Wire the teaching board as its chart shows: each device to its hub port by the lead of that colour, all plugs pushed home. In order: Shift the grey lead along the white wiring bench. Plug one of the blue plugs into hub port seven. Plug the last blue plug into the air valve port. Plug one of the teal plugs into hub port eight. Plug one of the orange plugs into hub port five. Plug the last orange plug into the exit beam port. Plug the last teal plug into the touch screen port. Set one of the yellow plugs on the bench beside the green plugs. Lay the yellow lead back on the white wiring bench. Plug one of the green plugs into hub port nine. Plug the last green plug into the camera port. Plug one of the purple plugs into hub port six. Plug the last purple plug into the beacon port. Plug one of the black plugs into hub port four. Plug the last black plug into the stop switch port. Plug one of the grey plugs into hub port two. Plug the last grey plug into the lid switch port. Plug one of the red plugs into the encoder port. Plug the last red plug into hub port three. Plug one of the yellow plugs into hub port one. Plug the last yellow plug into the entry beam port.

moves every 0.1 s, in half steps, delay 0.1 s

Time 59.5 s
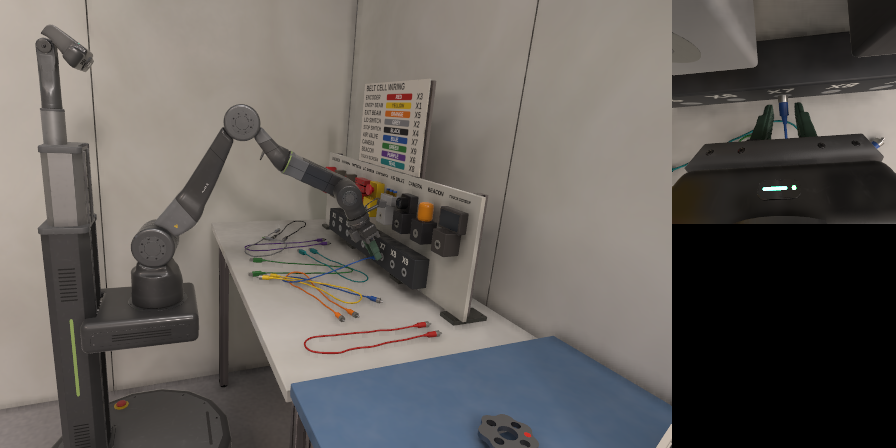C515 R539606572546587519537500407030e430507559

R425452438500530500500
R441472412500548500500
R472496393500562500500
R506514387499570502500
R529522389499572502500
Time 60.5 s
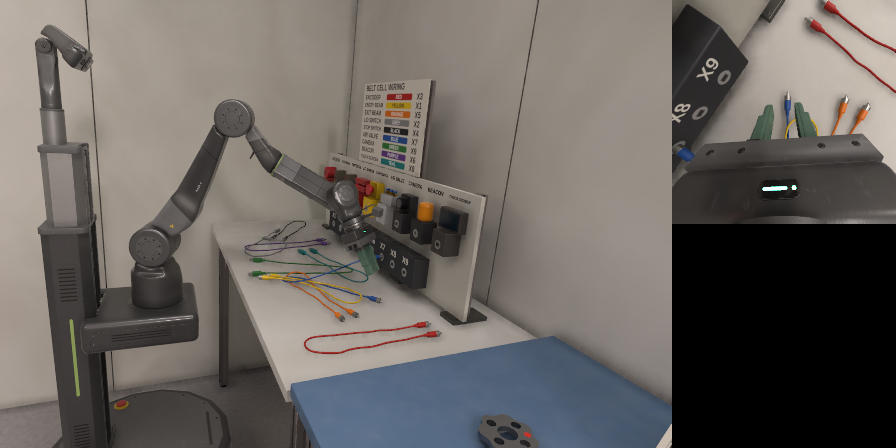C515 R537609527542587475448500415030e436510551

hold
hold
hold
hold
hold
R502520501501502498500
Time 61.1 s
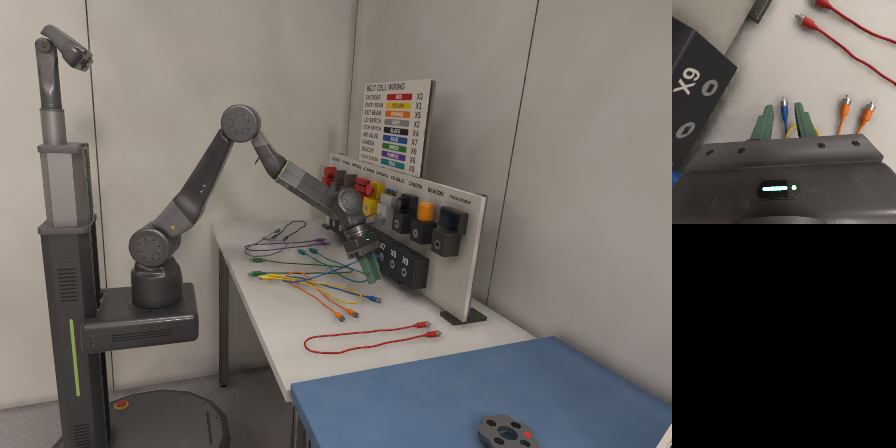C515 R537611526541587473445500416030e436510551

R504542501501504498500
R502552501
R499548502
R498536499
R498524499500500500470
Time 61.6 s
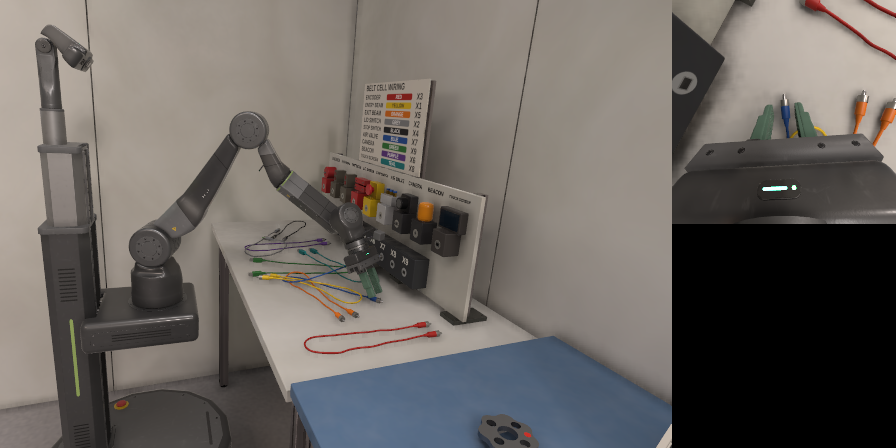C515 R538624526541587472444500417030e443515551

R497510501
hold
hold
hold
hold
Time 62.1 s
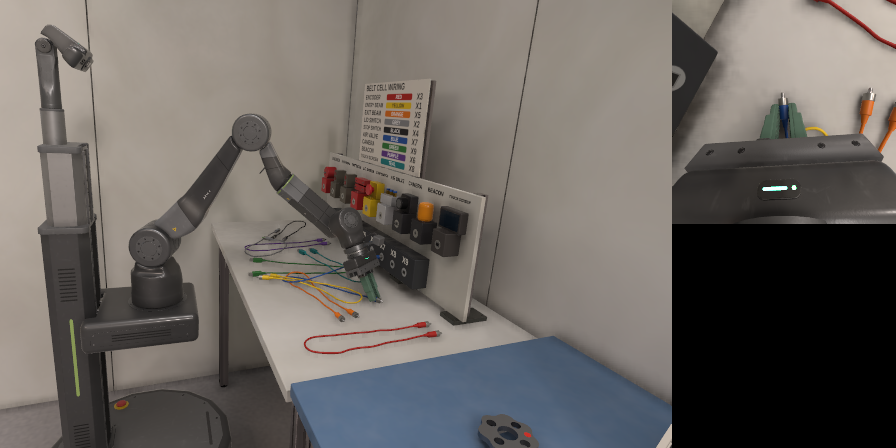C515 R538625526541587472444500417012e444516551

hold
hold
hold
R494472500
R489444502498498499500
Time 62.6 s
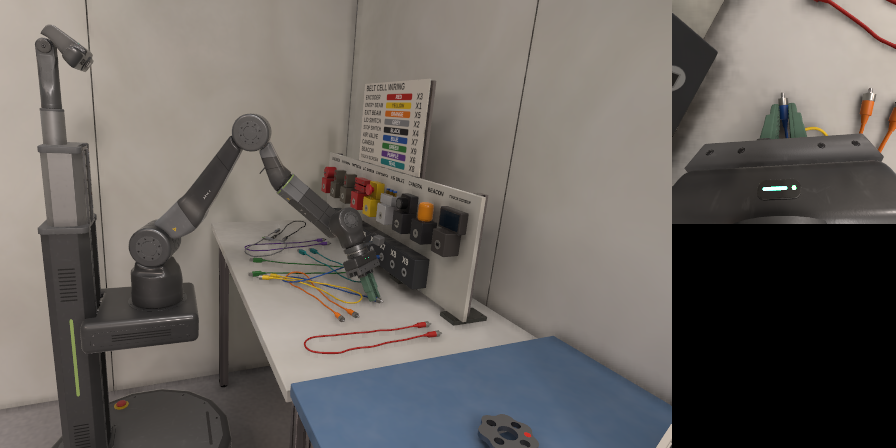C515 R538623526541587472444500417012e442515551

R474424514500488500500
R459416530500476500500
R451414552500466500500
R451420569500458500500
R456426578500452500500
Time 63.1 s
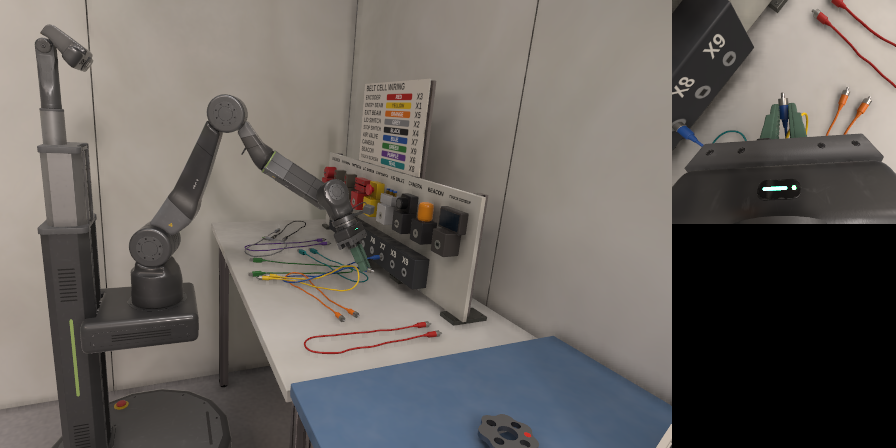C515 R529603535547586481462500407012e427505552

R460430583500448500500
R467432588499448502500
R476432592499448502500
R492434595502450501500
R509440597502454501500
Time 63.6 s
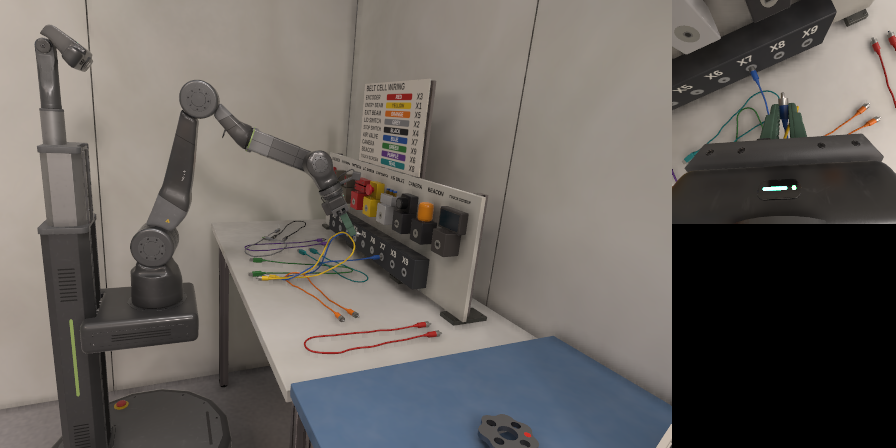C515 R521583561550586507514500401012e406496554

R531456588500460500500
R549474574500470500500
R552492549502484501500
R543500529502494501500
R523500513
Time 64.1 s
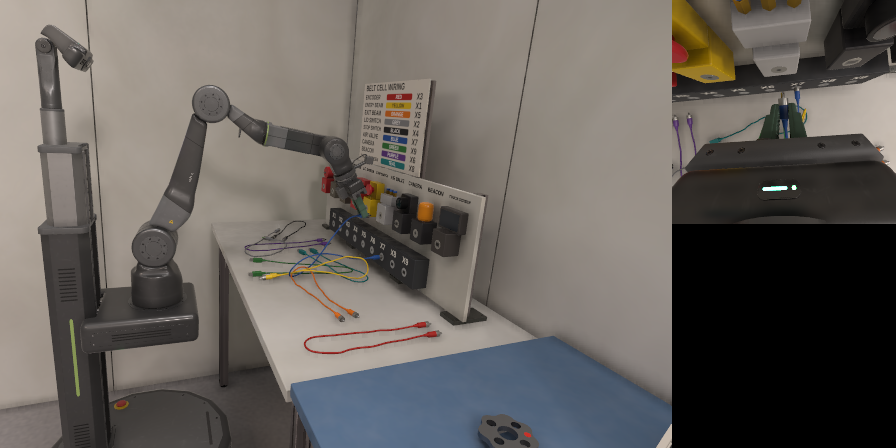C515 R532577578547587518537500407012e416500559

hold
hold
hold
hold
hold
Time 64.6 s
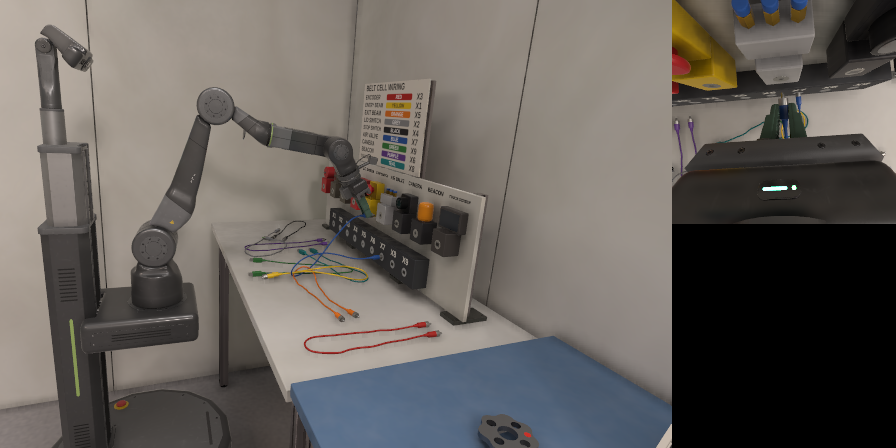C515 R533577579547586519537500407012e416500559

hold
R509500504498498499500
R520500510
R522500510500498500500
R516498508
R513498505
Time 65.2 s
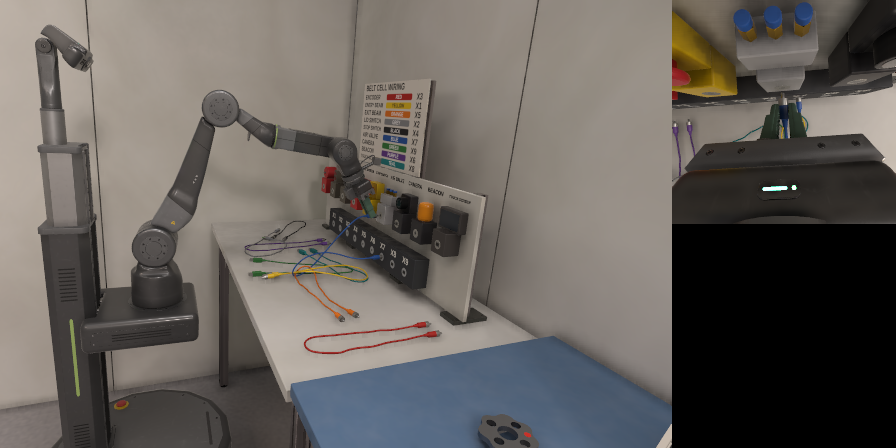C515 R537577580546587519538500407012e421502560

R512498507
R518500509
R520500510
R519500507
R509500503
